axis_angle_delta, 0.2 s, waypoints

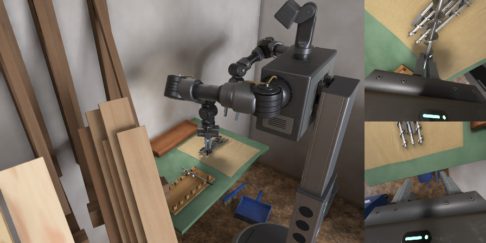R 460 -213 111, 1 20 -98, 100 -8 0, 70. L 422 92 84, 0 1 -100, -86 -50 0, 7. Base. Camera -264 1115 963, 55 -66 -51, -78 -62 -5

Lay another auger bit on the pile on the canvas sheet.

right position: 0.0 0.0 0.0
left position: 2.7 -5.0 -0.2; rotation: -0.02 -0.02 -1.00 20.7; gripper: 0.0
base: 0.0 0.0 0.0
